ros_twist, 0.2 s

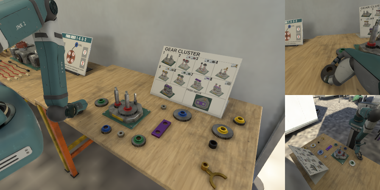R 375 306 23, 6 73 -68, 100 -8 0, 25, tips 15 19 124, 15 74 125, 6 43 66. Base. Camera 105 -408 529, 63 57 -53, 66 -75 -2

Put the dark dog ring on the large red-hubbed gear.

twist: {linear: {x: 0.066, y: -0.085, z: 0.146}, angular: {x: -0.01, y: 0.00, z: -0.25}}
gripper: {position: 0.009}
thumb: {thumb_x: 0.000, thumb_y: 0.000, thumb_z: 0.000}
index: {index_x: 0.000, index_y: 0.000, index_z: 0.000}
middle: {middle_x: 0.000, middle_y: 0.000, middle_z: -0.007}
cmd_vel: {linear: {x: 0.000, y: 0.000}, angular: {z: 0.00}}
